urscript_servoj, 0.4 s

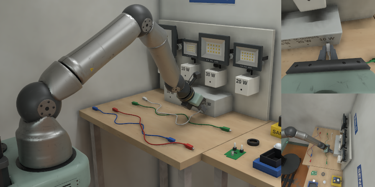R joints 2 56 15 89 -138 16 136, 772 94 39, 74 4 -68, 1 -100 -5, 13. Torso joints 517. Base. Camera -291 -888 573, 57 76 -30, 79 -61 -4
servoj([0.0332, 0.9706, 0.2641, 1.5568, -2.4126, 0.2866, 2.3815])
rq_move(225)
set_torso([0.517])
set_base([0.000, 0.000, 0.0000])

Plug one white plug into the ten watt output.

servoj([0.0010, 0.9988, 0.2201, 1.4811, -2.3586, 0.2409, 2.3466])
rq_move(255)
set_base([0.000, 0.000, -0.0002])
